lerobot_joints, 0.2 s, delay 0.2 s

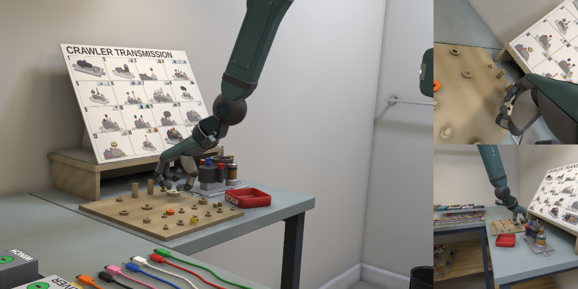R joints 0 70 91 -21 -1, 661 15 26, 4 -1 -100, 100 2 4, 4, tips 18 34 107, 18 61 108, 6 43 74. Torso joints 852. Base. Camera 125 1036 336, 39 -91 -17, -92 -40 5
{"j1.pos": -0.1, "j2.pos": 70.4, "j3.pos": 91.4, "j4.pos": -21.2, "j5.pos": -1.4, "grip.pos": 4, "thumb_x.pos": 17.6, "thumb_y.pos": 33.5, "thumb_z.pos": 106.6, "index_x.pos": 18.1, "index_y.pos": 60.9, "index_z.pos": 108.1, "middle_x.pos": 6.1, "middle_y.pos": 43.3, "middle_z.pos": 74.1, "t1.pos": 851.6, "forward.pos": 0.0, "left.pos": 0.0, "turn_left.pos": 0.0}

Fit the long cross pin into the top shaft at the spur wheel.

{"j1.pos": -1.4, "j2.pos": 73.2, "j3.pos": 89.6, "j4.pos": -22.2, "j5.pos": -1.2, "grip.pos": 5, "thumb_x.pos": 17.6, "thumb_y.pos": 32.5, "thumb_z.pos": 106.6, "index_x.pos": 18.1, "index_y.pos": 60.6, "index_z.pos": 108.0, "middle_x.pos": 6.0, "middle_y.pos": 43.4, "middle_z.pos": 74.4, "t1.pos": 851.7, "forward.pos": 0.0, "left.pos": 0.0, "turn_left.pos": 0.0}
